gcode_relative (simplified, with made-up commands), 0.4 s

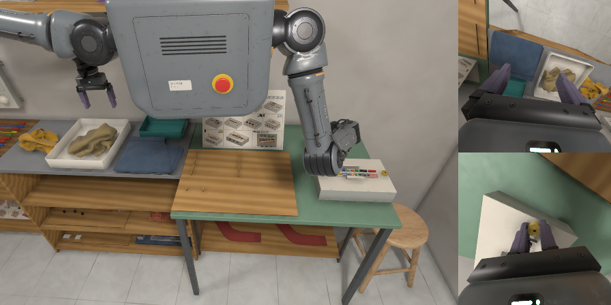R 200 -463 78, 1 -1 -100, 85 52 0, 24. L 310 436 378, 0 0 -100, 0 100 0, 94. Base. Camera -668 -65 926, 77 0 -64, -2 -100 -3

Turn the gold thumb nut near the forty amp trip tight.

T1 G91 G1 X0.0 Y0.0 Z0.0 A0.4 B0.2 C-43.8 S0.1
